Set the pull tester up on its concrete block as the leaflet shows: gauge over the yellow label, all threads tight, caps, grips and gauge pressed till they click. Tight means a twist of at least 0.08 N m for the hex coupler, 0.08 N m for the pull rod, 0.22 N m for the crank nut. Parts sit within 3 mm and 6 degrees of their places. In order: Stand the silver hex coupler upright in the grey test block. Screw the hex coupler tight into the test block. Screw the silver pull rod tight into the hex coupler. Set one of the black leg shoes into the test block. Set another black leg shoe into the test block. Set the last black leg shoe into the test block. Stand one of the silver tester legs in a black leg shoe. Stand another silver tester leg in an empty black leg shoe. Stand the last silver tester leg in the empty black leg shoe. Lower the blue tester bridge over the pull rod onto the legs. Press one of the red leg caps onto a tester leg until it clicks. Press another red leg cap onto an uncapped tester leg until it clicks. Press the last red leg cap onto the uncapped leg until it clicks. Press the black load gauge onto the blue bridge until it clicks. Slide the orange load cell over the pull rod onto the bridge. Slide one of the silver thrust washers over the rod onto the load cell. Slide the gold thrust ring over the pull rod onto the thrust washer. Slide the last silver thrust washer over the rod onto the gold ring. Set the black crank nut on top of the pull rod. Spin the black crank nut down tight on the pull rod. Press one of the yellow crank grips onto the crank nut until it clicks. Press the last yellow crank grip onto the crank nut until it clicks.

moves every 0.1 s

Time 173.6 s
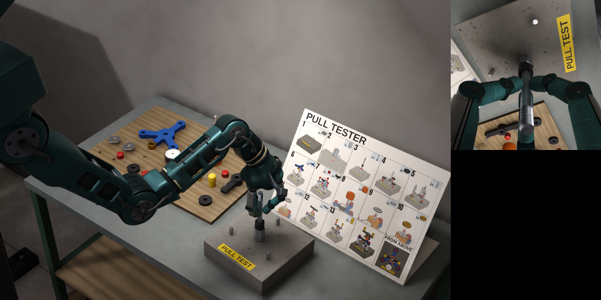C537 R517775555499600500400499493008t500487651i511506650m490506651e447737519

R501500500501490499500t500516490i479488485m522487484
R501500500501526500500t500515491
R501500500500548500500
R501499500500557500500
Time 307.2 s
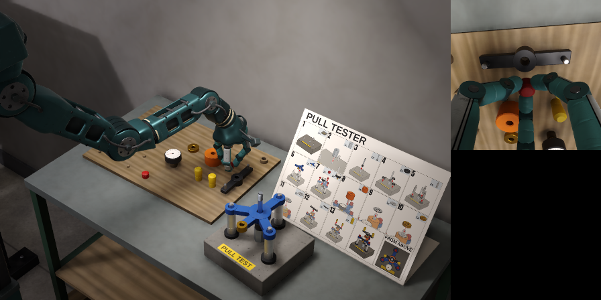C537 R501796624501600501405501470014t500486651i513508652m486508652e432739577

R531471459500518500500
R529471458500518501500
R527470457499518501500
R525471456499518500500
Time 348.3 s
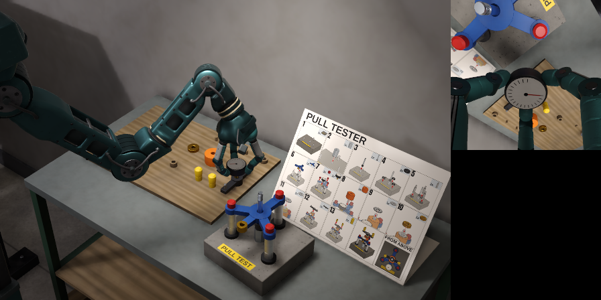C537 R504758571499600500407499537042t500471652i526515652m475515652e439741561

R511497441499502500500
R507497444499502500500
R504497449
R501498460500501499500
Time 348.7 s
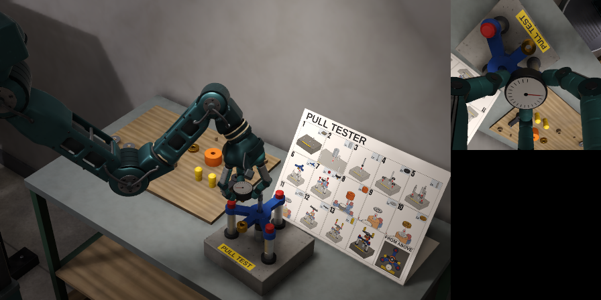C537 R506757551499600500408499539042t500471652i526515652m475515652e441742549

R500498473
R500499487
R500499496
hold
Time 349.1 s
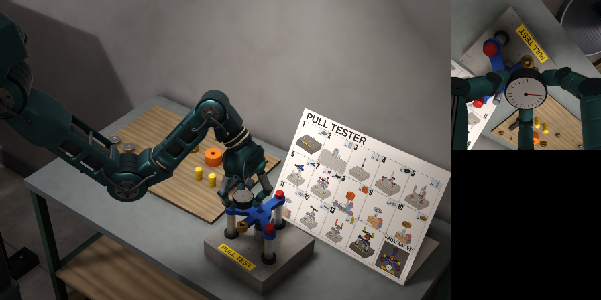C537 R507756543500600500408500540042t500471652i526515652m475515652e441742545

hold
hold
R499507500
R499515500500501500500
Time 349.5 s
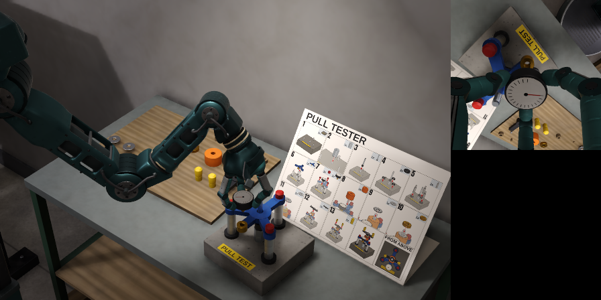C537 R507757543500600500408500540042t500471652i526515652m475515652e441743545

R498520500
R499520500
R499516500
R499513500
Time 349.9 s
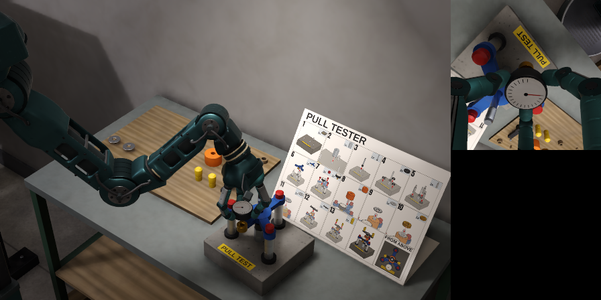C537 R506765543500600500409500541042t500471652i526515652m475515652e437746545

R500511499
R500511500
R500510500
R500509500
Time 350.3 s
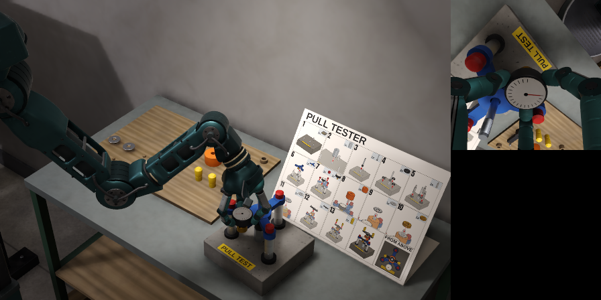C537 R506771543500600500409500541042t500471652i526515652m475515652e434747545

R500506500
hold
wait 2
R500504500
R500506501
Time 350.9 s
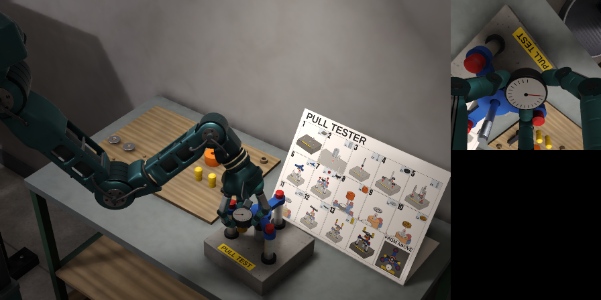C537 R506771543501600500409501541042t500471652i526515652m475515651e434748545

R500508501
R500510501
R500513501
R501514501i461479474
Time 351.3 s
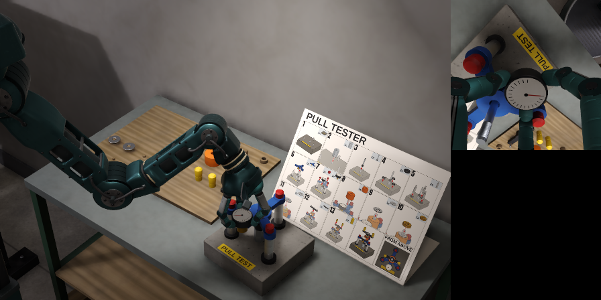C537 R506772543502600500409502541042t500471651i526515651m475515651e434748545

R501515502
R501516502
hold
hold
R501512502
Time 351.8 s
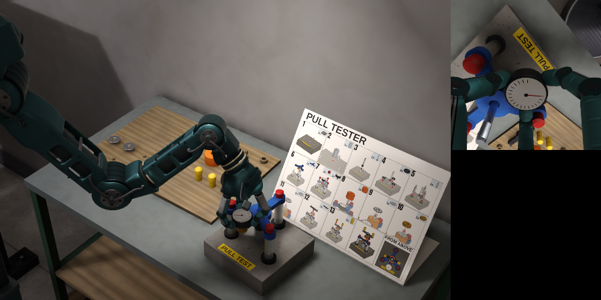C537 R506772543502600500409502541042t500471651i526515651m475515651e433748545

R501508501
R501504501
R500501501
R500501500
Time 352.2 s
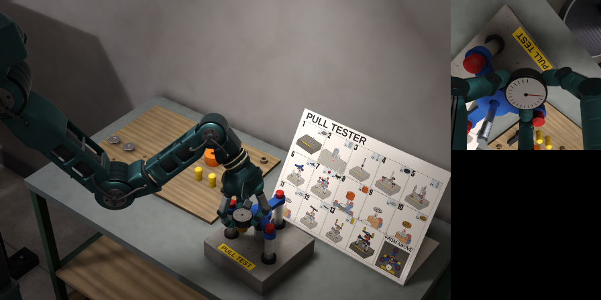C537 R506771543500600500409500541042t500470651i526515651m475515651e434748545

R500501500
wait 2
Rt500517494i478487490m522488490
Rt500499500i499500500m501500500
Ri501500500m499500500
Rt500499500i501501500m499500500
